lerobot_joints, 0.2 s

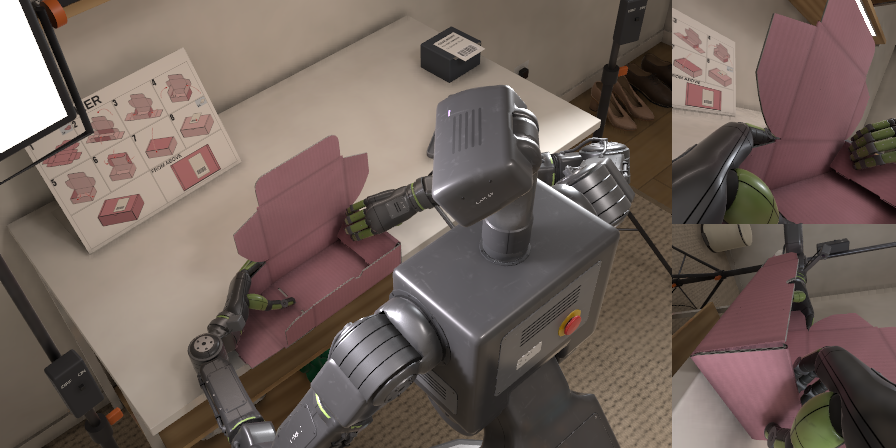R joints 35 53 -58 117 53 -27 -45, 468 -97 848, 68 15 -72, -2 98 19, 34, tips 15 25 124, 21 74 125, 4 74 125, -12 70 122, -28 73 109. L joints 15 29 -19 79 122 -53 -37, 484 113 833, -9 -93 -36, -87 25 -42, 79, tips 16 0 124, 21 -95 126, 4 -94 126, -12 -95 122, -27 -95 107. Torso joints 391. Base. Camera -431 566 2017, 58 -38 -72, -62 -78 -9
{"right_j1.pos": 35.5, "right_j2.pos": 52.6, "right_j3.pos": -58.5, "right_j4.pos": 116.8, "right_j5.pos": 52.8, "right_j6.pos": -27.4, "right_j7.pos": -44.8, "right_grip.pos": 35, "right_thumb_x.pos": 14.8, "right_thumb_y.pos": 25.1, "right_thumb_z.pos": 123.8, "right_index_x.pos": 20.7, "right_index_y.pos": 74.2, "right_index_z.pos": 125.3, "right_middle_x.pos": 4.3, "right_middle_y.pos": 73.7, "right_middle_z.pos": 124.9, "right_ring_x.pos": -12.3, "right_ring_y.pos": 70.0, "right_ring_z.pos": 121.8, "right_little_x.pos": -27.6, "right_little_y.pos": 72.5, "right_little_z.pos": 109.0, "left_j1.pos": 15.0, "left_j2.pos": 29.0, "left_j3.pos": -18.7, "left_j4.pos": 79.0, "left_j5.pos": 122.1, "left_j6.pos": -52.5, "left_j7.pos": -36.9, "left_grip.pos": 82, "left_thumb_x.pos": 16.3, "left_thumb_y.pos": -0.1, "left_thumb_z.pos": 124.5, "left_index_x.pos": 21.2, "left_index_y.pos": -94.5, "left_index_z.pos": 125.5, "left_middle_x.pos": 4.3, "left_middle_y.pos": -93.9, "left_middle_z.pos": 125.6, "left_ring_x.pos": -12.4, "left_ring_y.pos": -94.8, "left_ring_z.pos": 121.6, "left_little_x.pos": -27.3, "left_little_y.pos": -94.6, "left_little_z.pos": 107.2, "t1.pos": 390.7, "forward.pos": 0.0, "left.pos": 0.0, "turn_left.pos": 0.0}

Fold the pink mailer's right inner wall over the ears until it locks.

{"right_j1.pos": 33.4, "right_j2.pos": 49.8, "right_j3.pos": -57.3, "right_j4.pos": 117.6, "right_j5.pos": 40.8, "right_j6.pos": -34.4, "right_j7.pos": -41.8, "right_grip.pos": 28, "right_thumb_x.pos": 15.8, "right_thumb_y.pos": 29.1, "right_thumb_z.pos": 122.8, "right_index_x.pos": 20.7, "right_index_y.pos": 69.2, "right_index_z.pos": 124.3, "right_middle_x.pos": 4.3, "right_middle_y.pos": 70.7, "right_middle_z.pos": 124.9, "right_ring_x.pos": -12.3, "right_ring_y.pos": 68.2, "right_ring_z.pos": 121.8, "right_little_x.pos": -27.6, "right_little_y.pos": 69.5, "right_little_z.pos": 109.0, "left_j1.pos": 14.8, "left_j2.pos": 28.2, "left_j3.pos": -18.3, "left_j4.pos": 78.0, "left_j5.pos": 122.1, "left_j6.pos": -53.0, "left_j7.pos": -39.2, "left_grip.pos": 83, "left_thumb_x.pos": -4.1, "left_thumb_y.pos": 1.5, "left_thumb_z.pos": 121.2, "left_index_x.pos": 21.3, "left_index_y.pos": -92.7, "left_index_z.pos": 125.4, "left_middle_x.pos": 4.4, "left_middle_y.pos": -93.8, "left_middle_z.pos": 125.3, "left_ring_x.pos": -12.3, "left_ring_y.pos": -94.7, "left_ring_z.pos": 121.5, "left_little_x.pos": -27.6, "left_little_y.pos": -95.0, "left_little_z.pos": 106.9, "t1.pos": 390.4, "forward.pos": 0.0, "left.pos": 0.0, "turn_left.pos": 0.0}
